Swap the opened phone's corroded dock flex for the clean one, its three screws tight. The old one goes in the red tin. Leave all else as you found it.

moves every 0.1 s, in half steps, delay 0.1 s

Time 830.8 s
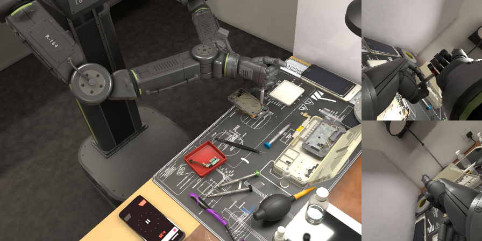C549 R544651426594505535535500406000t546584565i519539547m504538545r489535539l476537553e427641408 L532670420510500401401500490000t515472590i517456592m505463554r492466549l482466544e488658531

hold
hold
L498502498
Lm500500499r500499499
hold
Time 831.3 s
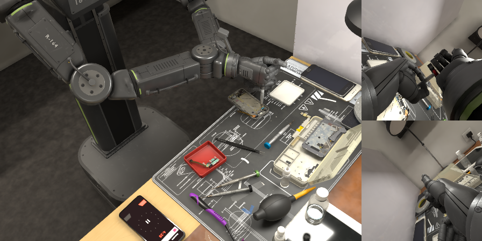C549 R544651426594505535535500406000t546584565i519539547m504538545r489535539l476537553e427641408 L532670420510500401401500490000t516472590i517456592m505463553r492465548l482465543e487658531

hold
hold
hold
hold
hold
hold
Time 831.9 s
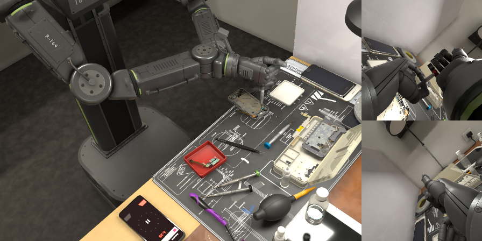C549 R544651426594505535535500406000t546584565i519539547m504538545r489535539l476537553e427641408 L532670420510500401401500490000t516472590i517456592m505463552r492465547l482465543e487658531

hold
L498500498500514498500
L500500498500528498500
L500500496500540498500
L500500496500544500500
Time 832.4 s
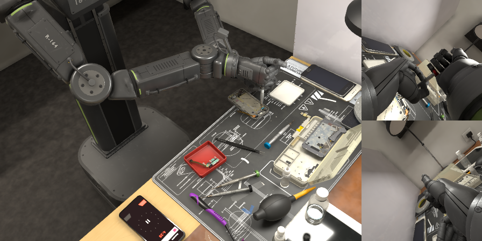C549 R544651426594505535535500406000t546584565i519539547m504538545r489535539l476537553e427641408 L532670420501500400400500499000t516471590i517456592m505463552r492465547l482465543e490657533

L500500496500544500500
L498500496500544500500
L498500496502544500500
L498502496502544500500
L498502496502544500500
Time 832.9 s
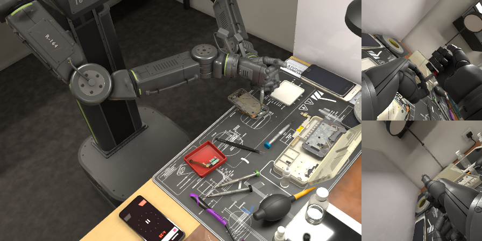C549 R544651426594505535535499406000t546584565i519539547m504538545r489535539l476537553e427641408 L531670419469499405405500531000t516471590i517455592m505463552r492465547l482465543e505647535

L500500498502544500500
L498500498502546500500
L498500498502546500500
L498500498502546500500
L496500498502542500500
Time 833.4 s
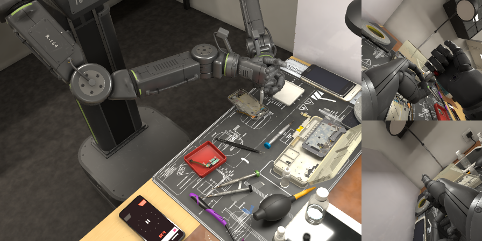C549 R544651426594505535535500406000t546584565i519539547m504538545r489535539l476537553e427641408 L531670419441499419419500559000t516471590i517455592m505463552r492465547l482465543e521633529

L496500498502532500500
hold
hold
L494500499500502498500
hold
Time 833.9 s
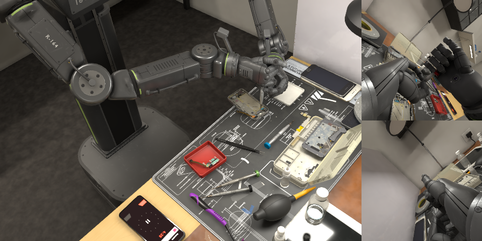C549 R544651426594505535535500406000t546584565i519539547m504538545r489535539l476537553e427641408 L530670420428500431431499572000t516471590i517455592m505463552r492465547l482465543e525627522

hold
hold
hold
hold
hold
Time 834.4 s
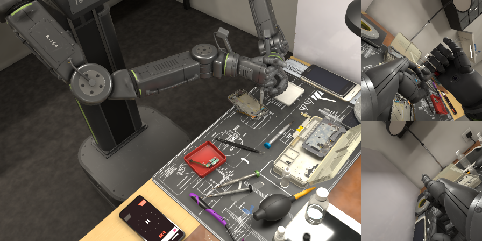C549 R544651426594505535535500406000t546584565i519539547m504538545r489535539l476537553e427641408 L530670420428500431431500572000t516471590i517455592m505463552r492465547l482465543e526627522

hold
Lt499496498i500505497
Lt500499499i500501499
Lt500501500i500499500
Lt500502500i500499500
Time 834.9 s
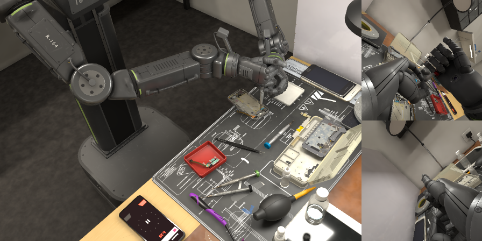C549 R544651426594505535535500406000t546584565i519539547m504538545r489535539l476537553e427641408 L530670420428500431431500572000t516471590i516455592m505463552r492465547l482465543e526627522

Lt500503500i500498500
L496498500t500503500i500498500
Lt500506501i500492499m500500502r500500501l500500501
Lt499506501i499488499m500500505r500500503l500501503
Lt498503501i498491500r500501503
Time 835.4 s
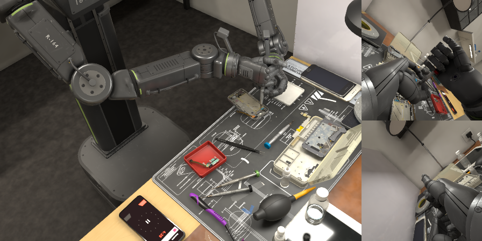C549 R545651426594505534535500406000t546584565i519539547m504538545r489535539l476537553e427641408 L530670420428500431431500572008t516476590i516449592m505463553r492465548l482465543e525627522

Li498496500m500500505r500501506l500501505
Lm500500505r500501504l500500503
Lr500501504
Lm500501503l500500501
Lr500500502l501501502
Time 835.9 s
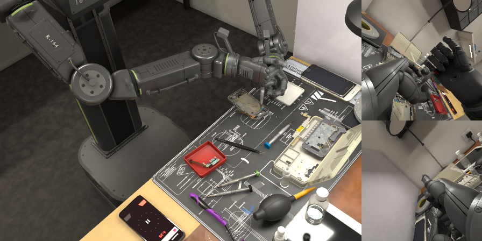C549 R545651426594505535535500406000t546584565i519539547m504538545r489535539l476537553e427641408 L530670420428500431431500572013t514478591i514443591m505463561r492466554l482466548e525627522

L498496502500496500500
L505492511500484500500m500500501
R496498498 L512490521500472500500
L519492524500464500500
L524494519500460500500
L535498504500460500500
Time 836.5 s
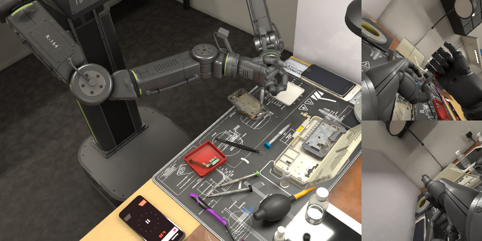C549 R544651426594505535535500406000t546584565i519539547m504538545r489535539l476537553e427641408 L532669422438500422422500562012t514478591i514443591m505464563r492466556l482467550e524629528

L543500493500458500500
L544500483500458500500
L538498478500458500500
L523498471498458500500e442568485
L508500465498462500500e431576474
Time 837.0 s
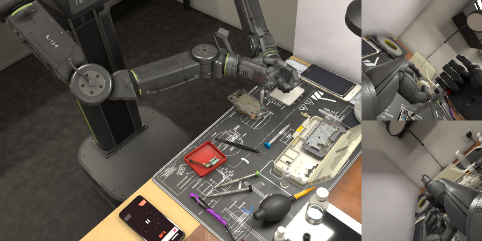C549 R544651426594505535535500406000t546584565i519539547m504538545r489535539l476537553e427641408 L542669420464500407407500536013t514478591i514443591m505464563r492466556l482467550e516637532

L495504454500472500500e439564461
L488506451e457544455
L490504463e478522464
hold
hold
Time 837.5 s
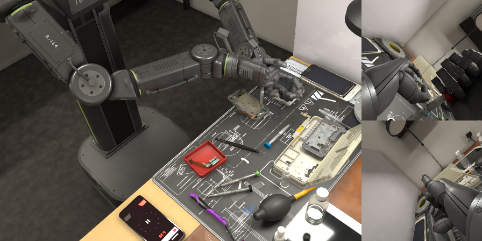C549 R544651426594505535535500406000t546584565i519539547m504538545r489535539l476537553e427641408 L543670411481500402402500519013t514478591i514443591m505464563r492466556l482467550e506649525

hold
hold
hold
hold
hold
R498500500
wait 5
L497498510
L497498523
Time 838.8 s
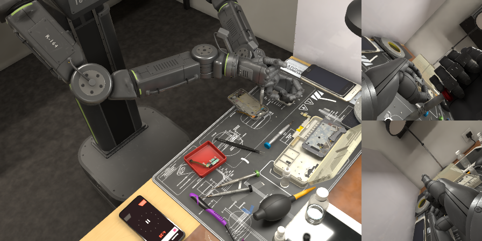C549 R544652426594505535535500406000t546584565i519539547m504538545r489535539l476537553e427641408 L543670411481500402402500519013t514478591i514443591m505464563r492466556l482467550e506649525

L498498532
L496496533
L493496523
L489498513
L490498501
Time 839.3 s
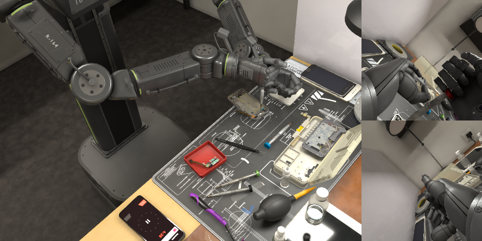C549 R544652426594505535535500406000t546584565i519539547m504538545r489535539l476537553e427641408 L542670416481500402402500519013t514478591i514443591m505464563r492466556l482467550e505648530

L493498493
L495498489
L496498486
L496498486
L494500487
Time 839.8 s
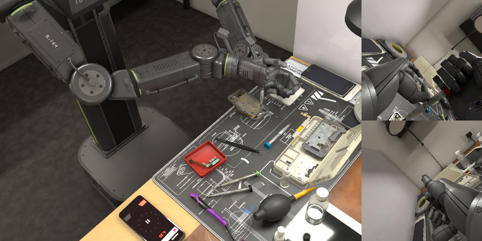C549 R544652426594505535535500406000t546584565i519539547m504538545r489535539l476537553e427641408 L541670415481500402402500519011t514477590i514443591m505464563r492466556l482467550e505649529

L494500487
L494500487t500502500
L496500486
L497500488
L501500490
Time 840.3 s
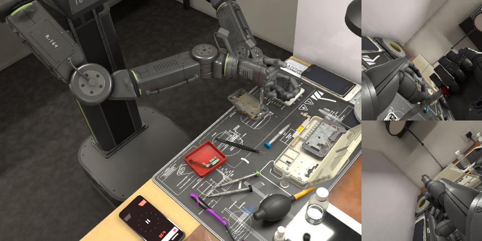C549 R544652426594505534535500406000t546584565i519539547m504538545r489535539l476537553e427641408 L541670412481500402402500519012t514478590i514443591m505464563r492466556l482467550e505650526

L505498493
L508498497
L506498499
L502498500t500499500
hold
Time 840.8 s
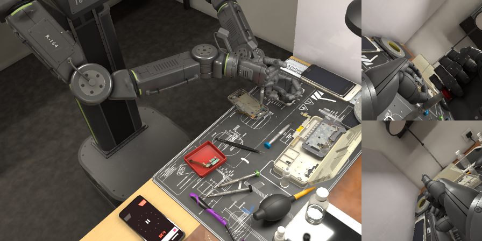C549 R544652426594505535535500406000t546584565i519539547m504538545r489535539l476537553e427641408 L542670411481500402402500519013t514479590i514443591m505464563r492466556l482467550e505649525

hold
L498498500
hold
hold
hold
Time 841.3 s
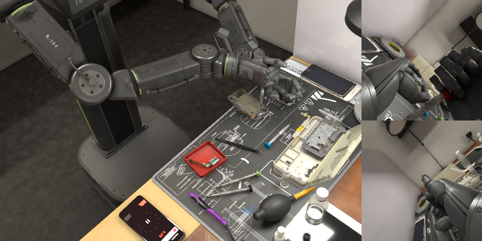C549 R544652426594505535535500406000t546584565i519539547m504538545r489535539l476537553e427641408 L543670411481500402402500519012t514478591i514443591m505464563r492466556l482467550e505649525

hold
hold
hold
hold
hold
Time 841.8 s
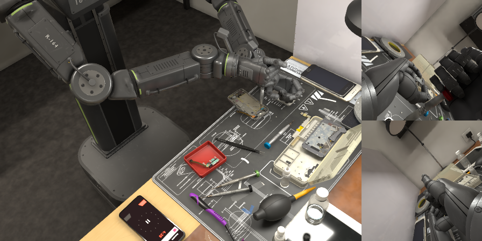C549 R544652426594505535535500406000t546584565i519539547m504538545r489535539l476537553e427641408 L543670411481500402402500519012t514478591i514443591m505464563r492466556l482467550e506649525

L497498510
L498498520
L497498530
L495496531
L493496523
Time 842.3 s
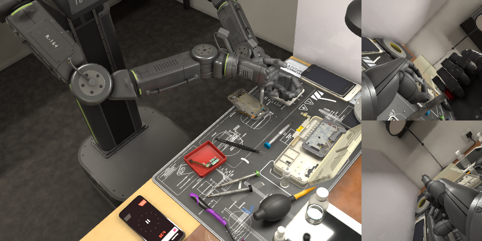C549 R544652426594505535535500406000t546584565i519539547m504538545r489535539l476537553e427641408 L543670414481500402402500519012t514478591i514443591m505464563r492466556l482467550e506649527

L491496513
L492496501
L493498493
L495500489
L494500487
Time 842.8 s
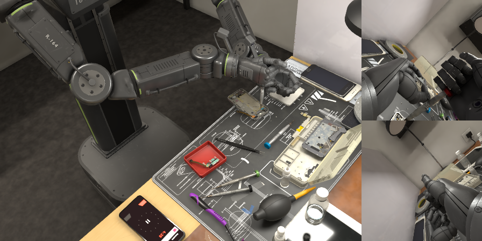C549 R544652426594505535535500406000t546584565i519539547m504538545r489535539l476537553e427641408 L542669416481500402402500519012t514478590i514443591m505464563r492466556l482467550e505649530

L494500487
L494498487t500501500
L494498487
L496500486t500502500
L496500486
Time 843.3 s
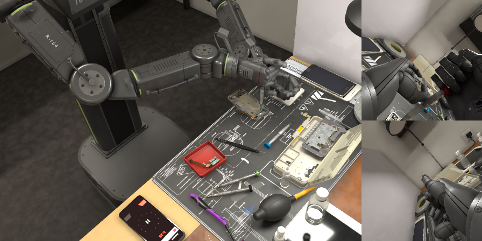C549 R544652426594506534535500406000t546584565i519539547m504538545r489535539l476537553e427641408 L541670413481500402402500519011t514477590i514443591m505464563r492466556l482467550e505649528

L497500488t500503501
L501500490
L505498493
L508498497
L506496499t500499500
